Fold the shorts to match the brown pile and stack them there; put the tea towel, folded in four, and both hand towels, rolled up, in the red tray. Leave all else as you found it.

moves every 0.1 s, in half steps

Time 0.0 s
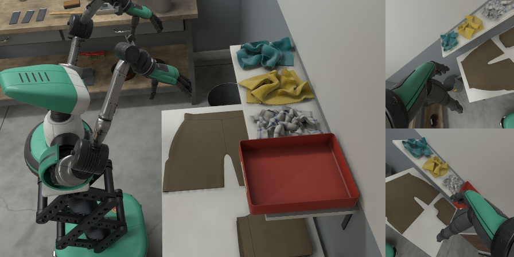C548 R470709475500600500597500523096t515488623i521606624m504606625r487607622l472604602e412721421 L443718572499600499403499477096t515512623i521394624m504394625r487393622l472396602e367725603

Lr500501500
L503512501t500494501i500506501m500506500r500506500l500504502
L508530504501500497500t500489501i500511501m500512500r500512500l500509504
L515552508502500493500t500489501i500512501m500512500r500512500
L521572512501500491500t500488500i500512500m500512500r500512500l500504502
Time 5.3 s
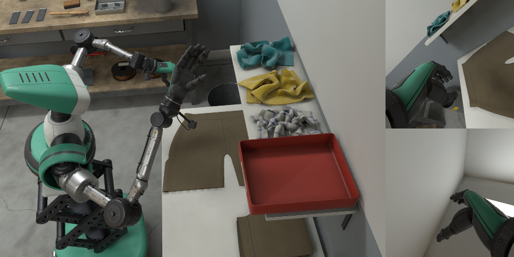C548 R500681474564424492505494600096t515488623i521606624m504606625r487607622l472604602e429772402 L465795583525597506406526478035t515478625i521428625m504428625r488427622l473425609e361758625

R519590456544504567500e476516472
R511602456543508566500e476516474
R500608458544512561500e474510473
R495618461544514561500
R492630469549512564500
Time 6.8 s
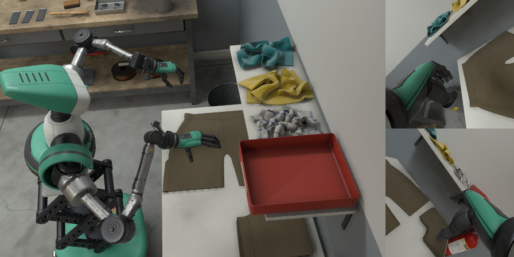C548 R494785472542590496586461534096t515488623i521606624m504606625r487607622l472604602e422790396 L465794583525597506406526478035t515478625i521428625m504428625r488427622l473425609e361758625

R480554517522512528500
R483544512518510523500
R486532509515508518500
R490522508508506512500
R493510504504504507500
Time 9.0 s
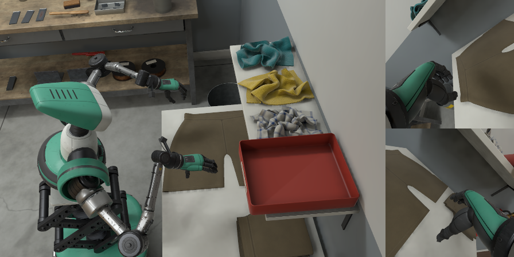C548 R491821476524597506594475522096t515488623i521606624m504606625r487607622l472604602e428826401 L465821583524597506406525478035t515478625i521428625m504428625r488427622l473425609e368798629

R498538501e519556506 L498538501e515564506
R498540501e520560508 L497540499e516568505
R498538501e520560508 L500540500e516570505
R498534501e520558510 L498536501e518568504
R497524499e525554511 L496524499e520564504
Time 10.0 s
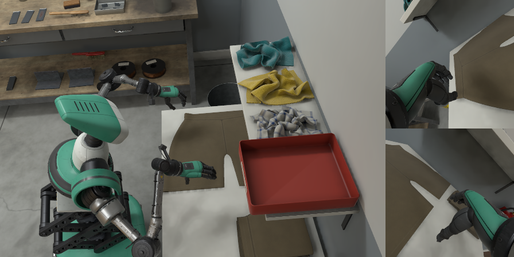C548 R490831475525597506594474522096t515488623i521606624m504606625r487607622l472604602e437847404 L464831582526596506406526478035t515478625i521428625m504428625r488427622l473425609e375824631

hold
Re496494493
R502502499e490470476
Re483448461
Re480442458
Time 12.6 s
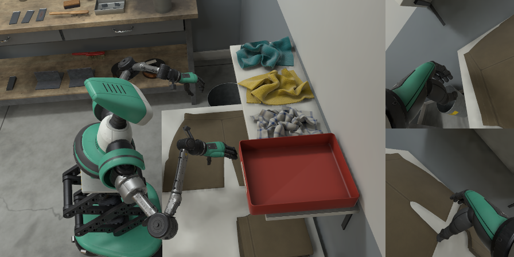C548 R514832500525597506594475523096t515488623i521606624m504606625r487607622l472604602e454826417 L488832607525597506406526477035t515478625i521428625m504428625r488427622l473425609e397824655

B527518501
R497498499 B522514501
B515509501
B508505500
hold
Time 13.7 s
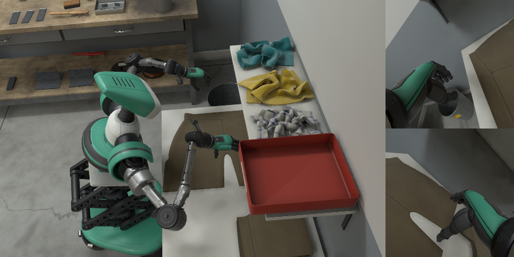C548 R522832509525597506594474523096t515488623i521606624m504606625r487607622l472604602e462826426 L495832616525597506406526477035t515478625i521428625m504428625r488427622l473425609e405824664

R509502495t500505501i500495501m500494500r500494500l500496502 L511502494
R521504489499502503500t500511501i500489501m500489500r500489500l500492504 L523504488499502503500
R537508483499504504500t500511501i500488501m500488500r500488500l500492504 L538506481499504504500
R546510480499504504500t500512500i500488500m500488500r500488500 L547508478499504504500
R550510479499504504500t500512500i500489500m500488500r500488500l501494503 L550512474499504504500
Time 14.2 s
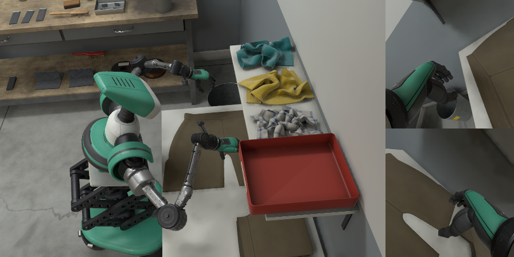C548 R527833507523597505595477521081t515499624i521594626m504595625r488595622l472597606e463827426 L501833613523597506405524479035t515478625i521428625m504428625r488427622l473425609e414827661

R548510480499504504500t500512500i500489500m500488500r500488500l501491503 L550512474499504504500
R548512480499504504500t500513500i500489500m500488500r500488500l500486502 L549512477499504504500
R548514480499506504500t500512500i500488500m500488500r500488500l500485501 L548512480499504504500
R547514482499506504500t500510500i500494500m500493500r500495500l500489500 L548514480499506504500
R547514484499504504500t500502500i500495500m500495500r500495500l500496500 L546514480499506504500
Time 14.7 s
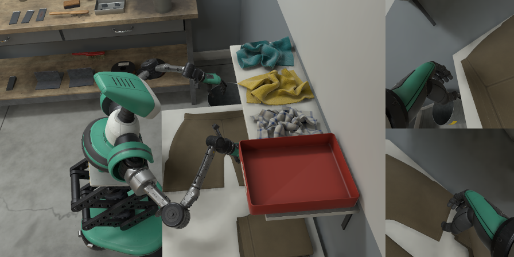C548 R542837501517598504597482517042t515519624i521575626m504575625r488576622l472578609e467829429 L516837607518598504403518483035t515478625i521428625m504428625r488427622l473425609e428829655

R548514486499504504500t500502500i500497500m500497500r500497500l500497500 L545514483499504504500
R547514484499506504500m500499500 L545516485499504504500
R546516487499506503500t500510498i500494499m500497499 L545516485499504504500
R547518488499504503500t500501500i500499500m500499500 L544518485499504504500
R547518488499504504500t500507499i500496499m500497500 L542518488499504503500
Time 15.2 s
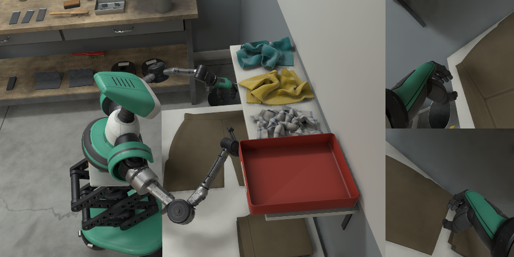C548 R555842497513599502598487513031t515525624i521570625m504572625r488573622l472575609e472832435 L529842603513599502402513487035t515478625i521428625m504428625r488427622l473425609e438830648

R545516491499504504500t500497501i500502501m500500501 L543518490499504503500e525496479
R544516493499504504500i500502500 L541518490499504504500
R544518493499506503500m500501500 L539516491499504504500
R547520495499506503500e522496526 L538520494499504504500
R546520497499504504500 L539520495499504504500
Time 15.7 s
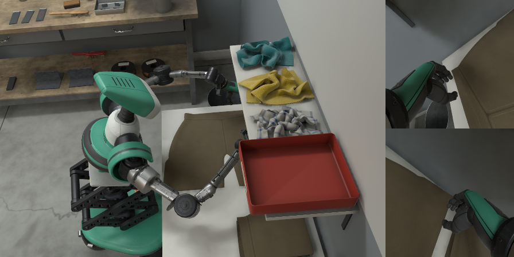C548 R567847496508600501599492509034t515522624i521572625m504572625r488573622l472575609e478832442 L540847600508600501401508491035t515478625i521428625m504428625r488427622l473425609e445830642

R544518498499504504500 L539520497499504504500
R544520500499504504500 L538520500499504504500
R544520500499504503500 L536520500499504503500
R545520502499502503500 L536520500501502502500
R545522502499500503500 L534522501501500502500
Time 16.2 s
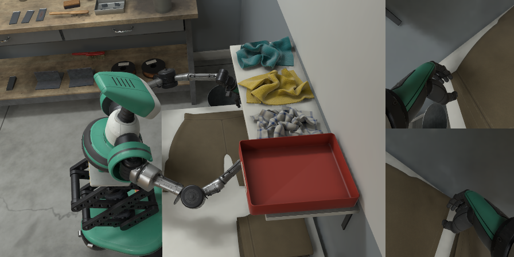C548 R580853496504600500600496506035t515522624i521572625m504572625r488573622l472575609e484832452 L550853600504600500400504494035t515478625i521428625m504428625r488427622l473425609e451830634

R545524502499500503500 L534524501501500502500
R545526502501500502500 L532528502499500504500
R541524503501500502500 L530526500
R534522501499500503500 L525520500501500502500
R523514501 L517514501
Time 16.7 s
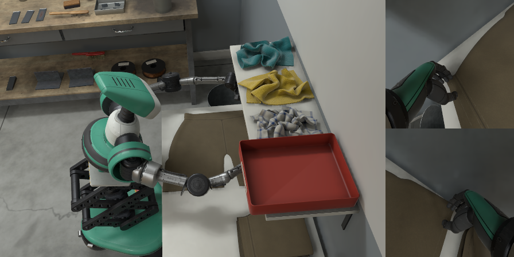C548 R591859496500600500600500506035t515522624i521572625m504572625r488573622l472575609e489829465 L558859601500600500400500494035t515478625i521428625m504428625r488427622l473425609e456830626

R511506501 L509506501
hold
R500498500
L498500501
R500500500
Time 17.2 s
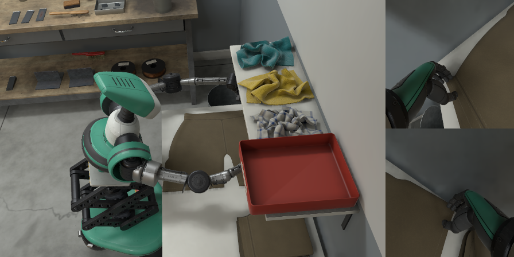C548 R592860496500600500600500506035t515522624i521572625m504572625r488573622l472575609e489829467 L560860601500600500400500494035t515478625i521428625m504428625r488427622l473425609e457830625

R500502500 L500502500
R500504500 L499504498
R502508499 L497508499
R502510499 L498510501
R503510501 L501510502
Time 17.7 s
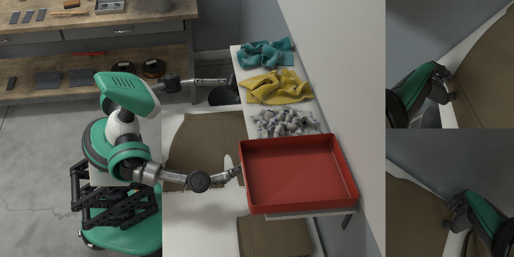C548 R593862496500600500600500506035t515522624i521572625m504572625r488573622l472575609e489830468 L560862601500600500400500494035t515478625i521428625m504428625r488427622l473425609e456831626

R503510501 L500510500
R502508499 L499508498
R500508500 L500506500
R500510500m500501500
L500504500
hold
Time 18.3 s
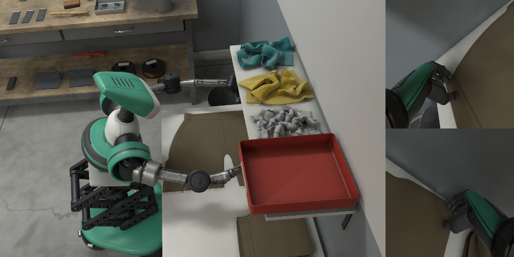C548 R593863497500600500600500506035t515522624i521572625m504572625r488573622l472575609e490830468 L559864601501600500400501494035t515478624i521428625m504428625r488427622l473425609e456832626

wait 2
Rt500503500i500498500m500498500r500497500l500497500 Lt500497500i500502500m500503500r500503500l500503500
Rt500505500i500496500m500496500r500495500l500495500 Lt500495500i500504500m500505500r500505500l500505500
Rm500496500r500495500l500495500 Lt500495500r500505500
Rt500505500i500496500m500496500r500495500l500495500 Lt500495500i500504500m500505500r500505500l500505500
Rt500505500i500496500m500496500r500495500l500495500 Lt500495500i500504500m500505500r500505500l500505500
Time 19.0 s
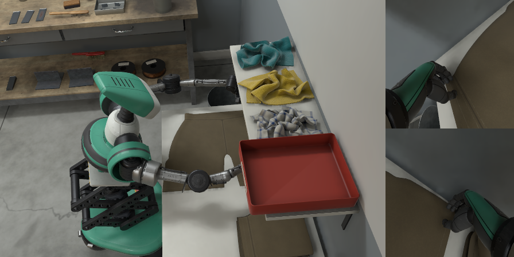C548 R593863497500600500600500506028t515524625i521567625m504567625r488567622l472569609e490830468 L559864601501600500400501494026t515474625i521432625m504434625r488433622l472431609e456832626

Rt500505500i500496500m500496500r500495500l500495500 Lt500495500i500504500m500505500r500505500l500505500
Rt500506499i500496500m500496500r500495500l500495500 Lt500494500i500504500m500505500r500505500l500505500
Rt500507499i500495500m500496500r500495500l500495500 Lt500493499i500504500m500505500r500505500l500505500
Rm500496500r500495500l500495500 Lt500493499i500504500m500505500r500505500l500505500
Rt500505500i500495500m500496500r500495500l500495500 Lt500493499i500505500m500506500r500505500l500505500
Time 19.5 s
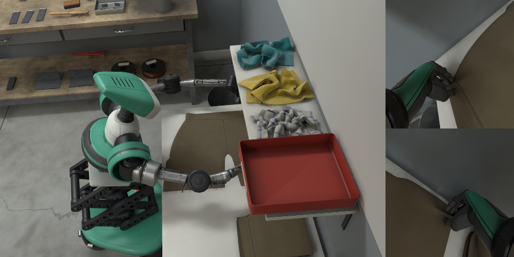C548 R593863497500600500600500506016t515530624i521561625m504561625r488559622l472561609e490830468 L559864601501600500400501494014t516469625i521438625m504440626r488441622l472439609e456832626

Rt500505500i500495500m500496500r500495500l500495500 Li500505500m500506500r500505500l500505500
Rt500505500i500495500m500496500r500495500l500494500 Lt499494500i500505500m500506500r500505500l500505500
R501510497t500506500i500495500m500496500r500495500l501494500 Lt499494500i500506500m500507499r500505500l500506500
Rt500507500i500494500m500496501r500494500l501494500 Lt499498499i500506500m500502499r500505500l500506500
Rt500507499i500494499m500496500r500494500l501494500 Li500507500r500506500l501506500
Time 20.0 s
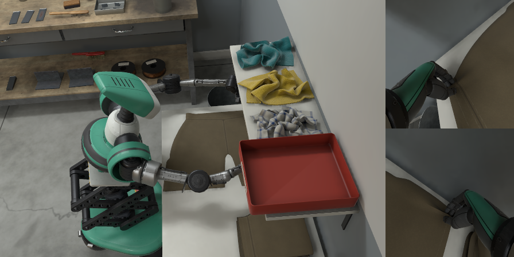C548 R593863497500600500600499506007t515533625i521555626m504555626r488551622l473552609e490830468 L559863601501600500400501494010t515469626i521443627m504444626r488449622l472448609e456832626

Rt500503499i500493499m500495500l500496500 Li500509499r500505500
Ri500494499m500494500 Li500510498
Ri500494499m500495500 Lt501488497m500503498
Rt500504499i500497499m500499499 Lt502476493i499512495m500506497
Rt501517495i499493497m500497498 Lt504466486i498514493m500509496
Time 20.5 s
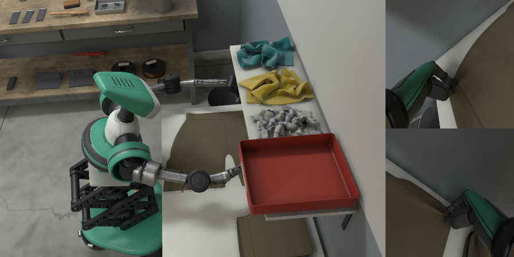C548 R593863497501600500600499506002t516533625i521549625m504550625r488548622l472549609e490830468 L559864601501600500400501494002t515465624i522451625m504446625r488453622l473451609e456832626

Rt502529489i498487494m500495496r500499500 Lt504465484i498517492m501510496
Rt504537484i498483492m501492496
Rt504536483 Lt504466484m501510496
Li499520491
Rt504535483i499481491m500492496
Ri498481491
hold
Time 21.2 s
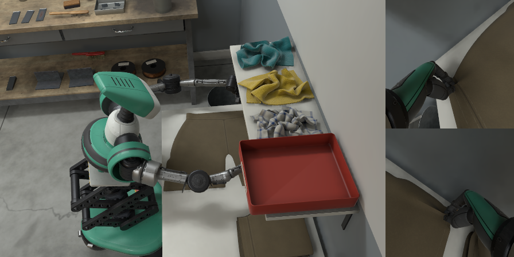C548 R593863497501600500600499506000t516536625i521550626m505549625r488547622l472549609e490830468 L559864601501600500400501494000t515462624i520448626m504447625r488453622l473451609e456832626

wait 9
R499504498500500500500 L501500502
R497496499499500496500 L499494503499498498500
R493486498500500494500 L497488503500498494500i499521490
R489474498501500491500 L492480503501500489500
R485466499501500489500 L489474499501500489500
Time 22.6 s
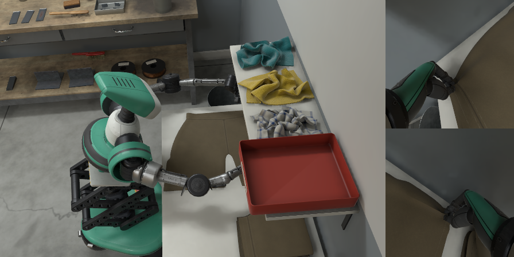C548 R592860497505600500600495506000t516536625i521551626m505549625r488547622l472549609e488831463 L559861601505600500400505494000t515462624i521448626m504447626r488453622l473451609e455833628

R483466499501500491500 L487476500501500489500e487494523
R480466498501500491500 L487478500501500489500
R478464499501500489500 L487478500501500489500
R477462499500500487500e482498460 L485478501500500487500
R472460499500500487500 L484478501500500487500
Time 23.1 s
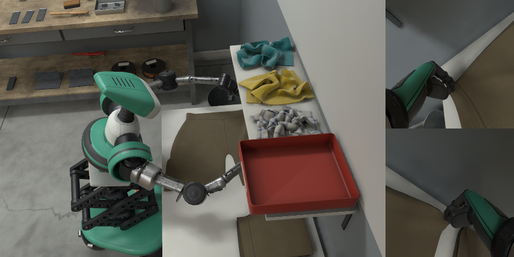C548 R587851496515599501599485506000t516537625i521551626m505549625r488547622l472549609e484832454 L556855601516599501401516494000t515461624i521447626m504446626r488453622l473451609e450833635

R470456498501500485500 L481478500502500487500
R468456498501500485500 L480478498501500485500
R466458499502500487500 L478480499499500485500
R464458500500500487500 L479480501500500487500
R463458498501500489500 L479478501500500487500
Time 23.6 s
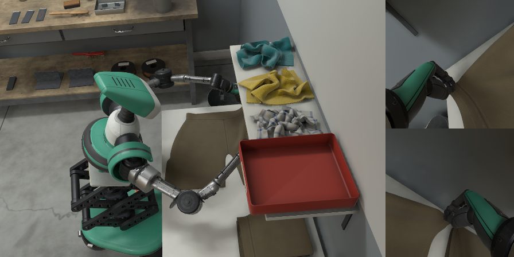C548 R580840496528596502596472505000t516537625i521551626m505549625r488547622l472549609e479832444 L552850600527596502404527494000t515461624i521447626m504446626r488453622l473451609e445834641

R461456498501498489500 L478478499500500487500
R459454497501498489500 L477478499500502487500
R457454498501500489500 L477478499501502489500
R457454498500500487500 L475478500502500489500
R455456498500500487500 L474480498502500487500
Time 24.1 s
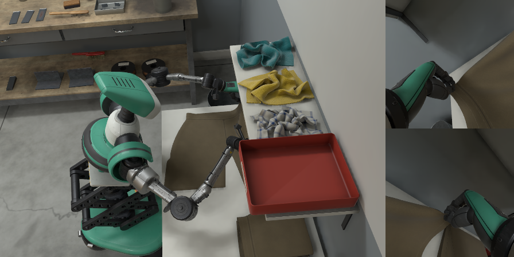C548 R568827495540592502592460506000t516537625i521551626m505549625r488547622l472549609e473830436 L545843600539592503408539495000t515461624i521447626m504446626r488453622l473451609e439836646

R454462496502500489500 L474480498500500487500
R453462499502500489500e474484473 L472482499501500489500
R453466499 L472484499499500492500
R451466498499500496500 L473484501
R451470498499500498500 L470486500499500498500
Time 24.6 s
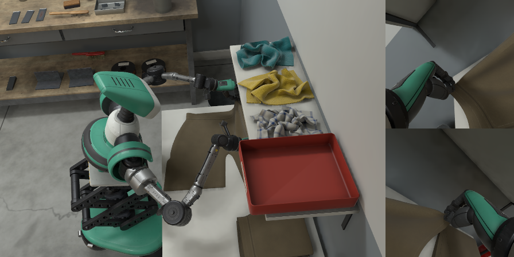C548 R556817494547588503588453505000t516537625i521551626m505549625r488547622l472549609e467827430 L538839600548588503412548495000t515461624i521447626m504446626r488453622l473451609e433836650

R451470498 L470486500e484490516
R449472498500500500500 L468486498501500497500
R446470497 L468486498
R444472498501498497500 L466486499
R444474496 L464488500500500500500
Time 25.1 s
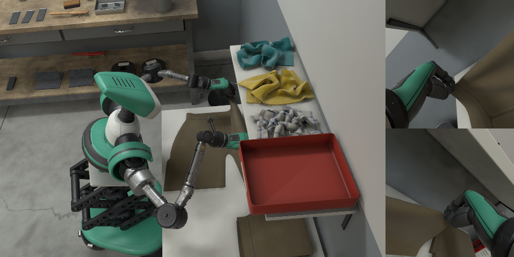C548 R542810494549587503587451505000t516537625i521551626m505549625r488547622l472549609e462824425 L530835599549587503413549495000t515461624i521447626m504446626r488453622l473451609e429834654

R444478496500500500500 L463488498499500498500
R444480498 L464490500
R453484499500500500500e478484486 L470492500
R466488499 L478494499500500500500
R482494498500500500500 L489496499
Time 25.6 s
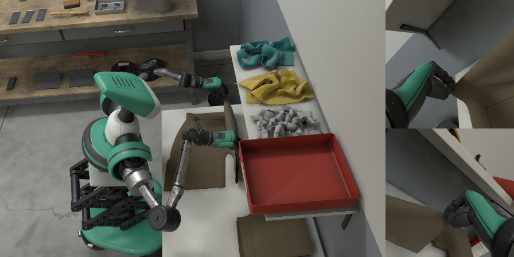C548 R529805493550587503586450505000t516537625i521551626m505549625r488547622l472549609e456820421 L522833599550587503414550495000t515461624i521447626m504446626r488453622l473451609e424834656

hold
L500500500
hold
R498498501
hold
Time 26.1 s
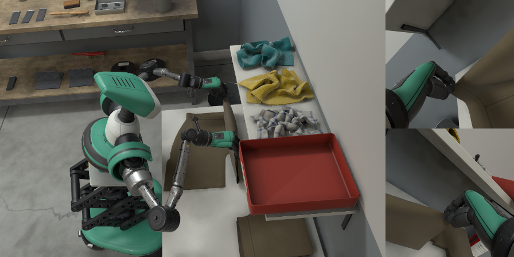C548 R528805493550587503587450505000t516537625i521551626m505549625r488547622l472549609e456820421 L521833598550587503413550495000t515461624i521447626m504446626r488453622l473451609e424833657

hold
L499498503
hold
hold
hold
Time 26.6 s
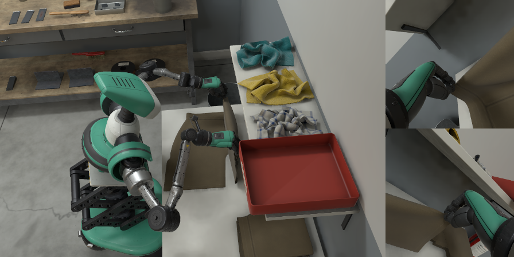C548 R528805493550587503587450505000t516537625i521551626m505549625r488547622l472549609e456820421 L521833599550587503413550495000t515461624i521447626m504446626r488453622l473451609e424833657

hold
hold
hold
hold
hold
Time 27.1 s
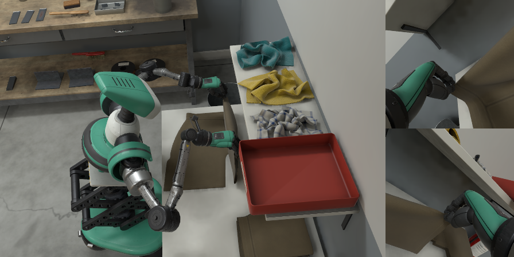C548 R528805493550587503587450505000t516537625i521551626m505549625r488547622l472549609e456820421 L521833599550587503413550495000t515461624i521447626m504446626r488453622l473451609e424833657

hold
hold
hold
hold
hold
